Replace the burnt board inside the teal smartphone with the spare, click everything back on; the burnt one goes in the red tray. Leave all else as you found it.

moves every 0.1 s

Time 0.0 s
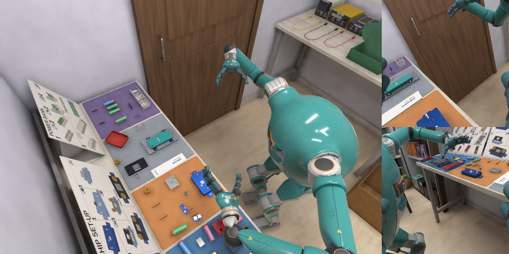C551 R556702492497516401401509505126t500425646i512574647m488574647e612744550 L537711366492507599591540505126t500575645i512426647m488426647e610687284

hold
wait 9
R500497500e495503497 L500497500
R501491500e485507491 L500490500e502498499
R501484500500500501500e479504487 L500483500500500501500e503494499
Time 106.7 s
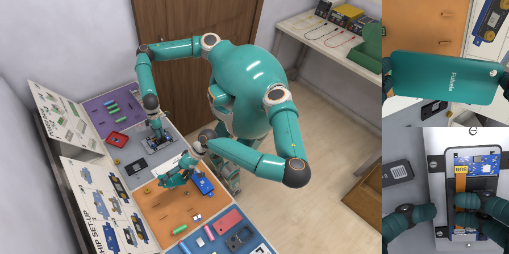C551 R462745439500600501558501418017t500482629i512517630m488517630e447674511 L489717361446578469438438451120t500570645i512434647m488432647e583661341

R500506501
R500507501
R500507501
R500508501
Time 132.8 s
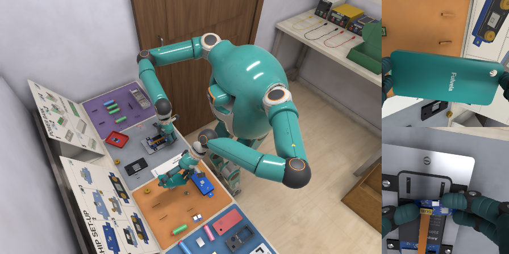C551 R476746432500600500573500432029t500464631i512504630m488515633e448676501 L489717361446578469439439451120t500570645i512434647m488432647e583661341

Rm500491497
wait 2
Rt500502501m500494497
Rt500504501i500499499m500494496
Rt500505501i500498499m500493496
hold
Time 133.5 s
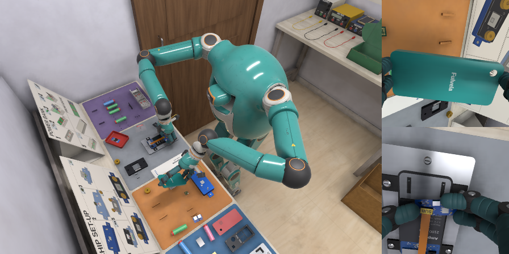C551 R475746432500600500573500432028t500464631i512503630m488516633e448676501 L489717361446578469438438451120t500570645i512434647m488432647e583661341

hold
hold
R499503501
R500502501
R500501500499500498500
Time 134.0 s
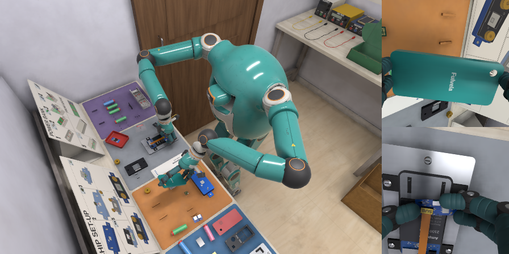C551 R475745432500600500573500432027t500465632i512502629m488516633e448676501 L489717361446578469438439451120t500570645i512434647m488432647e583661341

R499500500500500497500
R499500500502500495500
R499500500504500494500
R499500500505500494500
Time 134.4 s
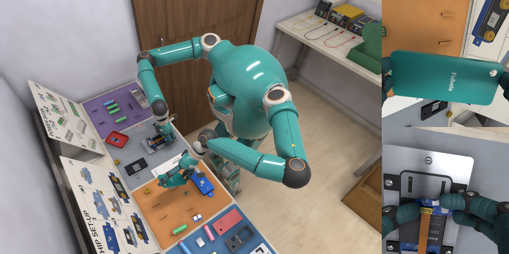C551 R475745432507600504573498432027t500464632i512502629m488515633e449676501 L489717361446578469439438451120t500570645i512434647m488432647e583661341

R500500500505500493500
R500500500505500493500
R500500500505500494500
R501500501
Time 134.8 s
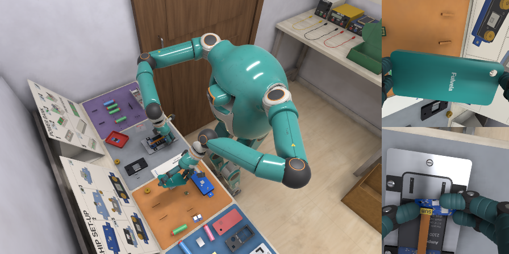C551 R475745432516598512573496431027t500464633i512502629m488515633e449677498 L489717361446578469439438451120t500570645i512434647m488432647e583661341

R503500502501500498500
R504500503
R504501503
R503501503
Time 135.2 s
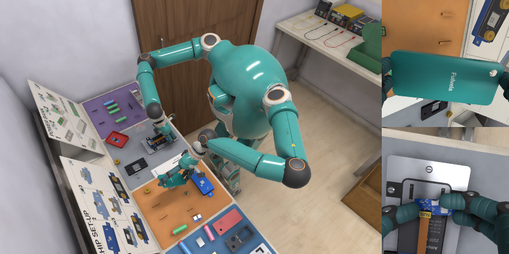C551 R477744433517598512573496431027t500464633i512502629m488515633e449677499 L489717361446578469439438451120t500570645i512434647m488432647e583661341

R503501503
R504501503
R503501503
R502501502
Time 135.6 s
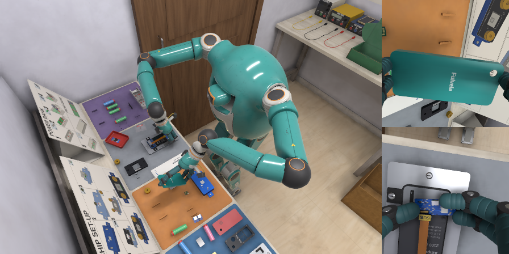C551 R478744434517598512573496432027t500464633i512502629m488515633e449677499 L489717361446578469439438451120t500570645i512434647m488432647e583661341

hold
hold
hold
hold
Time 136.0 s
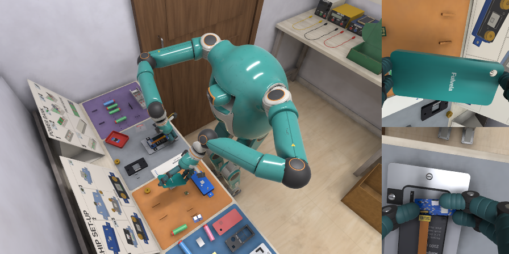C551 R478744435517598512573496431027t500464633i512502629m488515633e449677499 L489717361446578469438439451120t500570645i512434647m488432647e583661341

hold
hold
R501500501
R502500502
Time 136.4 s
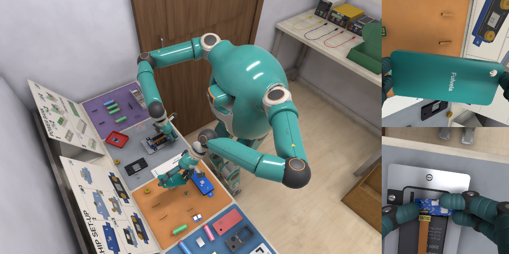C551 R479744435517598513573496431027t500464633i512502629m488514633e449677500 L489717361446578469438439451120t500570645i512434647m488432647e583661341

R502501503500501501500
R501500503499502503500
R500500502498503505500
R499500502497504506500
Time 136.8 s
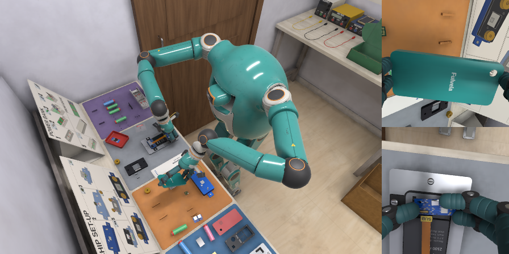C551 R479745436512599510570498429028t500464633i512502629m488514633e449677501 L489717361446578469439438451120t500570645i512434647m488432647e583661341

R498500503497505506500
R498500503497505507500
R498501503498504507500
R499501502498504506500
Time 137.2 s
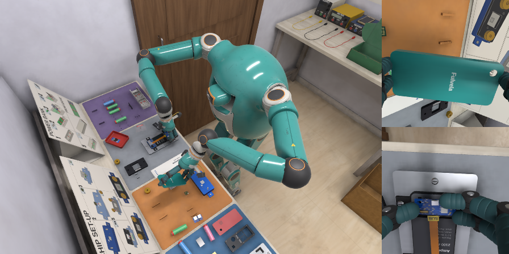C551 R478745437503600505565502424028t500464633i512502629m488514633e448676503 L489717361446578469439438451120t500570645i512434647m488432647e583661341

R499501502e500495501
R499500501499501502500
hold
hold
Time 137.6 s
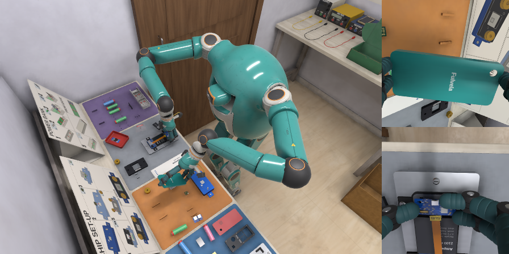C551 R478745438500600504564503423028t500464633i512502629m488514633e448674504 L489717361446578469438439451120t500570645i512434647m488432647e583661341

hold
hold
R499501500500500501500
R499501500500500502500
R498500499
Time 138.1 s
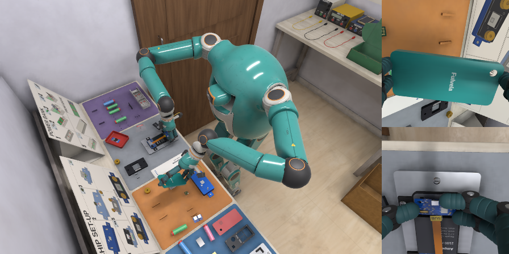C551 R477745438498600504564504423028t500464633i512502629m488514633e448674503 L489717361446578469438439451120t500570645i512434647m488432647e583661341

R497500498
R498500498
R499500499
R501500501
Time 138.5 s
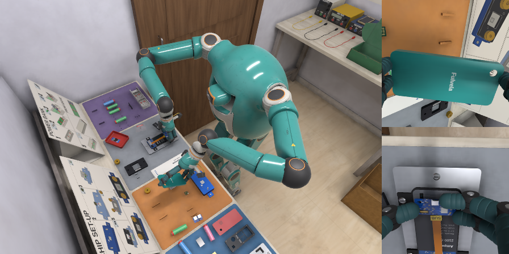C551 R476745437498600504564504423028t500464633i512502629m488514633e448674503 L489717361446578469438438451120t500570645i512434647m488432647e583661341

R503501502
R503501502
hold
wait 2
Rt500506498i500501500m500495497
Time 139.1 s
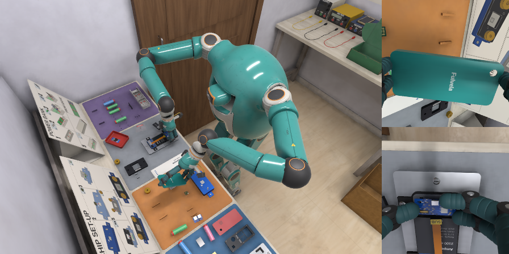C551 R477745438498600504564504423028t500464633i512502629m488514633e448674503 L489717361446578469439438451120t500570645i512434647m488432647e583661341

R499500501t500508497i500510501m500501497
R499500502499501499500t500510497i500518501m500507498
R499500502t500510497i500519501m500508498
R498501502499501499500t500509497i500514500m500507498
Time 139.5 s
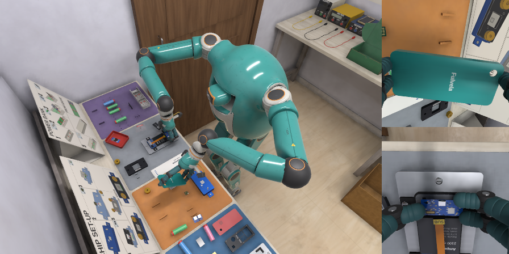C551 R477745438499600503563503422032t500470631i512516630m488522632e448674505 L489717361446578469438438451120t500570645i512434647m488432647e583661341

R498501502498501499500t500496501m500503498
R498501503t500497501i500502500m500498499
R498501503499500499500t500499499
R499501502499501499500i500499500m500497500
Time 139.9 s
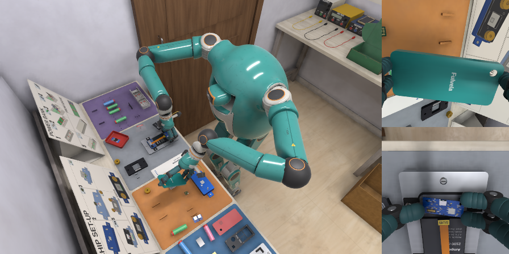C551 R476746439501600500562500422036t500470630i512523630m488523630e447675507 L489717361446578469438438451120t500570645i512434647m488432647e583661341

R499500502t500503497i500499499
R499500502t500504500i500501500m500501500
R499501501499500500500
R499501501i500502501
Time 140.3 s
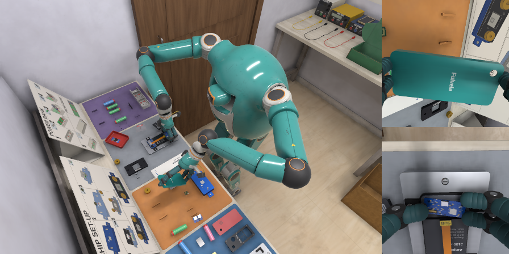C551 R476746440501600499562499421033t500474629i512523630m488525631e447675509 L489717361446578469439439451120t500570645i512434647m488432647e583661341

hold
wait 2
Rm500498500
hold
hold
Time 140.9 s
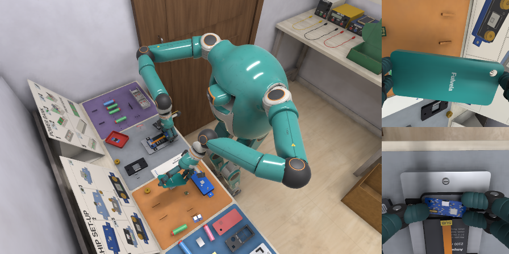C551 R476746440501600499562499421033t500475630i512524631m488525631e447675509 L489717361446578469438439451120t500570645i512434647m488432647e583661341

R500500500501499500500m500498499
R501500500501497500500
R501500500500495501500m500497499
R501500500500495501500
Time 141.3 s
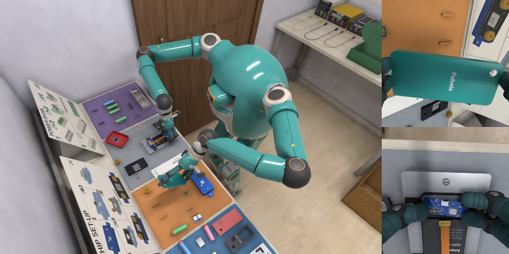C551 R476746440500600500566500425032t500475630i512524631m488524631e447675508 L489717361446578469438439451120t500570645i512434647m488432647e583661341

R501500500501495501500
R500500501501496501500
hold
hold
hold
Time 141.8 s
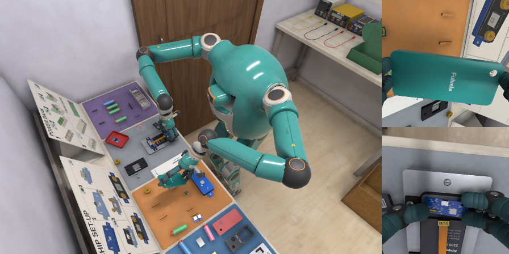C551 R476746440499600501569501428032t500475630i512524631m488524631e447675508 L489717361446578469438439451120t500570645i512434647m488432647e583661341

R500501500501500501500
R500501500502499501500
R501501500502499502500m500497499
R501500500503499503500
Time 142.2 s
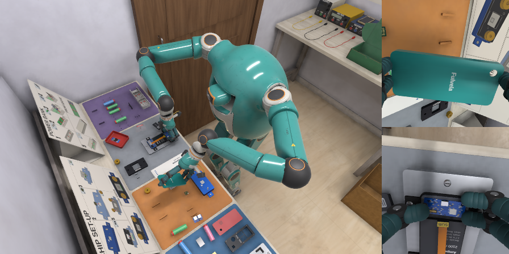C551 R476746440497600503570505428032t500475630i512524631m488524631e448674506 L489717361446578469438439451120t500570645i512434647m488432647e583661341

R500500500504499503500
R500501500504500503500
R500501500503500502500
R500501500502500501500m500498499
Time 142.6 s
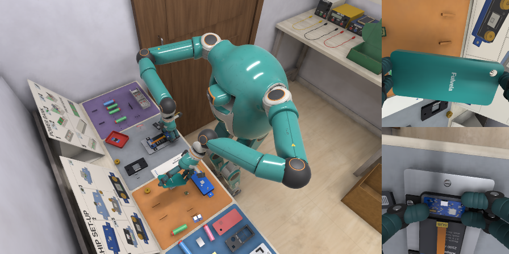C551 R476746440493599508570511429032t500475630i512524631m488524631e448674502 L489717361446578469439439451120t500570645i512434647m488432647e583661341

R500501500501500501500
Rm500498499
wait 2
Rt500494500i500508500m500506500
R500500501i500509500m500507500
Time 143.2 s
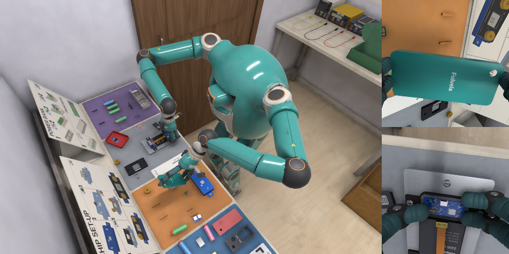C551 R476746440492599509570512429033t500474630i512525631m488524630e449674501 L489717361446578469438439451120t500570645i512434647m488432647e583661341

Ri500509500m500508500
Rt500497500i500507500m500504500
hold
Ri500502500m500501501
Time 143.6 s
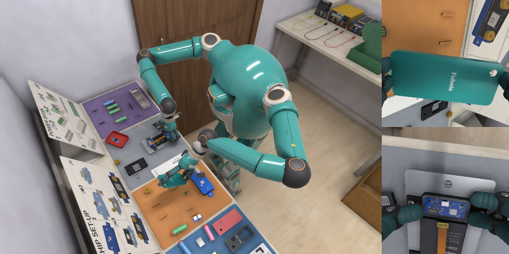C551 R476746440492599509570512429046t500469630i512533630m488530630e449674501 L489717361446578469438439451120t500570645i512434647m488432647e583661341

Ri500498500m500502501
hold
Ri500497501m500502502
hold
Ri500499500
Rm500503502
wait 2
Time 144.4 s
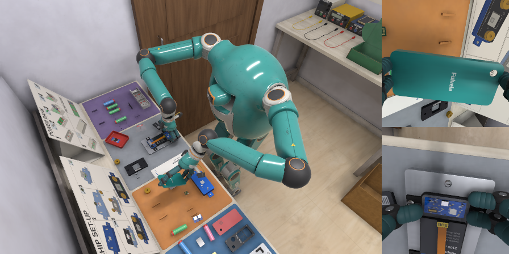C551 R476746440492599509570512429045t500468630i512531631m488529631e449674501 L489717361446578469438438451120t500570645i512434647m488432647e583661341

hold
Rm500504501
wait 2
R500499500
R500497499
R500494499m500503501
R500492500m500500499
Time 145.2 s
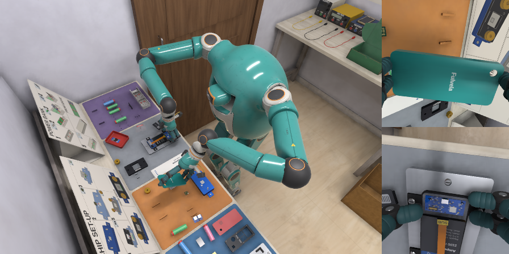C551 R476745440492599509570512429047t500468630i512531630m488533632e448673501 L489717361446578469438439451120t500570645i512434647m488432647e583661341

R500493501m500498499
R500495500
R500497500m500498500
hold
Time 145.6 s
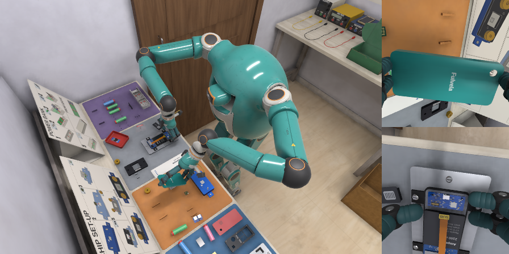C551 R476743440492599509570512429046t500468630i512531630m488531631e448672501 L489717361446578469439438451120t500570645i512434647m488432647e583661341

R500500500
hold
Rt500502500i500496500m500496500
R499500499500499498500t500510500i500488500m500488500
R498499499499498497500t500513500m500488500
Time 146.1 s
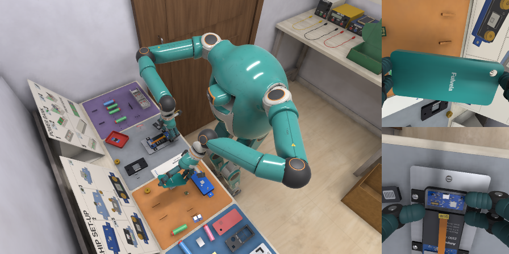C551 R476742439494599509571510430035t500473630i512525631m488525631e448672502 L489717361446578469439438451120t500570645i512434647m488432647e583661341

R495499499498497495500t500512500i500488500m500488500
R494499498497495493500t500508500i500495500m500495500
R494499497497495492500i500495500m500496500
R495500498498496493500t500497498i500497499m500497499
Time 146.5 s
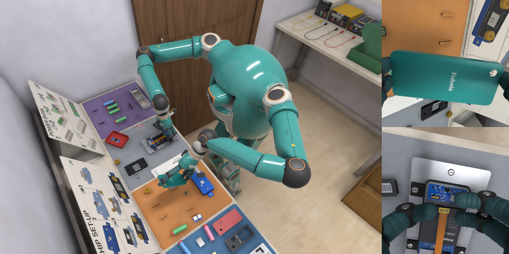C551 R474742438504600505576500435016t500483630i512516631m488516631e447673506 L489717361446578469438438451120t500570645i512434647m488432647e583661341

R496501499499497496500t500498499i500498500m500498500
R498502499499498498500t500500498i500498499m500498499
R499502499t500507497i500495498m500495498
Rt500502500i500499500m500499500
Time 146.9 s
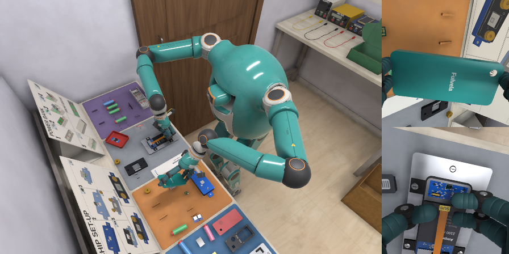C551 R473743438507600504577497437012t500484627i512513629m488513630e447674507 L489717361446578469438439451120t500570645i512434647m488432647e583661341

Rt500504499i500497499m500497499
Rt500499502i500503501m500503501
hold
hold
Ri500501501
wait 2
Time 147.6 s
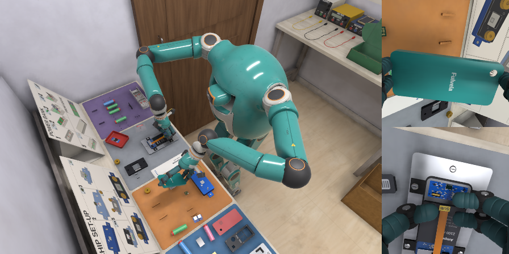C551 R473743438507600504577497437014t500484629i512515631m488515630e447674507 L489717361446578469438439451120t500570645i512434647m488432647e583661341

R500502500501500499500
R500503500
R500505500
R499506500
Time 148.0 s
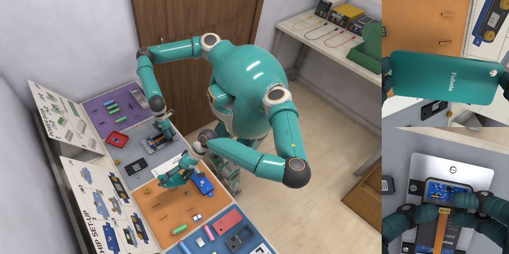C551 R473744438508600505577497437014t500484629i512515631m488515630e447675507 L489717361446578469438439451120t500570645i512434647m488432647e583661341

R499506500500500499500
R500504500
R500503500
R500502500
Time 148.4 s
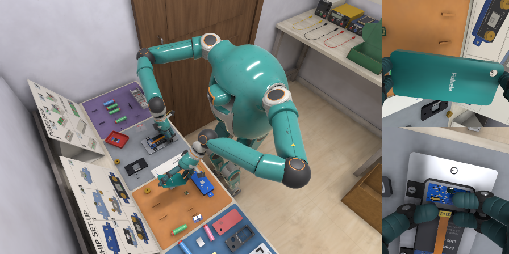C551 R473746438508600505577497437014t500484629i512515631m488515630e448676507 L489717361446578469438439451120t500570645i512434647m488432647e583661341

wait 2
Rt500505500i500495500m500496500
hold
Ri500495500m500496500
Rt500501501i500495500m500499501
